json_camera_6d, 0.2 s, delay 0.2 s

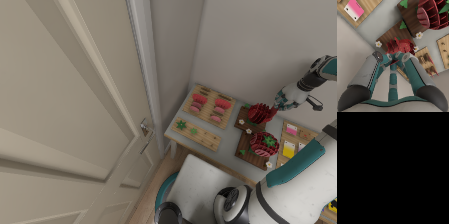R 573 -30 733, -2 53 85, -87 -42 24, 8, tips 0 -10 145, 11 -3 147, 7 11 147, -6 11 147, -11 -3 147. Base. Camera 831, 0 -50 -87
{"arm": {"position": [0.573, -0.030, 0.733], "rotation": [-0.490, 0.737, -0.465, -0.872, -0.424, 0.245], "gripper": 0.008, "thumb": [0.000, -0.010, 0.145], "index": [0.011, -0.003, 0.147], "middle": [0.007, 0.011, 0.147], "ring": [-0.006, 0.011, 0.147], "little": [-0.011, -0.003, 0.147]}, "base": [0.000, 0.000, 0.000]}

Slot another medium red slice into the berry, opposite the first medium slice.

{"arm": {"position": [0.575, -0.027, 0.743], "rotation": [-0.487, 0.713, -0.504, -0.872, -0.433, 0.229], "gripper": 0.000, "thumb": [0.000, -0.007, 0.144], "index": [0.009, 0.002, 0.145], "middle": [0.005, 0.006, 0.145], "ring": [-0.003, 0.005, 0.144], "little": [-0.009, 0.002, 0.145]}, "base": [0.000, 0.000, 0.000]}
